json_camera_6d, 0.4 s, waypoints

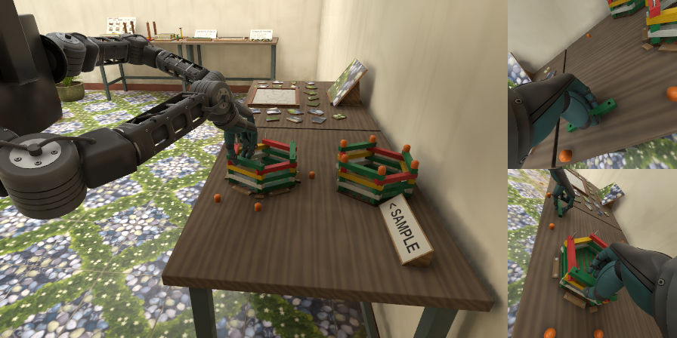R -36 -32 860, 5 88 47, 60 -40 69, 29, tips 15 25 124, 24 69 125, 6 68 125, -10 41 62. L -42 -136 1220, 1 88 48, -100 2 0, 12, tips 15 -32 124, 24 -58 125, 6 -59 125, -10 -40 65. Base. Camera 1280, -1 -88 -48
{"right": {"position": [-0.036, -0.032, 0.860], "rotation": [-0.797, -0.252, 0.548, 0.602, -0.402, 0.690], "gripper": 0.029, "thumb": [0.015, 0.025, 0.124], "index": [0.024, 0.069, 0.125], "middle": [0.006, 0.068, 0.125], "ring": [-0.010, 0.041, 0.062]}, "left": {"position": [-0.042, -0.136, 1.220], "rotation": [0.013, 0.481, -0.877, -1.000, 0.019, -0.004], "gripper": 0.012, "thumb": [0.015, -0.032, 0.124], "index": [0.024, -0.058, 0.125], "middle": [0.006, -0.059, 0.125], "ring": [-0.010, -0.040, 0.065]}, "base": [0.000, 0.000, 0.000]}

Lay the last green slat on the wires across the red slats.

{"right": {"position": [-0.038, -0.061, 0.842], "rotation": [-0.808, -0.246, 0.536, 0.588, -0.406, 0.700], "gripper": 0.029, "thumb": [0.015, 0.025, 0.124], "index": [0.023, 0.069, 0.125], "middle": [0.006, 0.069, 0.125], "ring": [-0.010, 0.041, 0.066]}, "left": {"position": [-0.042, -0.164, 1.194], "rotation": [-0.035, 0.481, -0.876, -0.999, -0.005, 0.037], "gripper": 0.000, "thumb": [0.017, -0.049, 0.119], "index": [0.022, -0.049, 0.122], "middle": [0.006, -0.052, 0.123], "ring": [-0.010, -0.040, 0.061]}, "base": [0.000, 0.000, 0.000]}
